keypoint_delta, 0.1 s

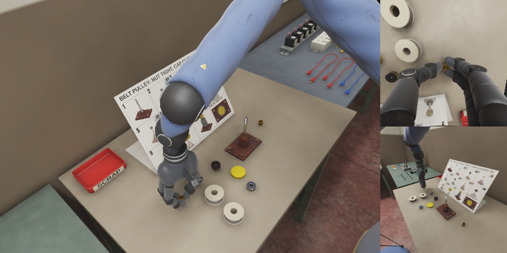R -68 685 453, 0 100 0, -86 0 -51, 3, tips 0 -14 176, 15 11 178, -15 12 178. Base. Camera 743, -5 67 74, 100 7 0

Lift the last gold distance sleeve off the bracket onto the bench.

R501527500494501498501500502t500508497i500495498m500493497 B500500500
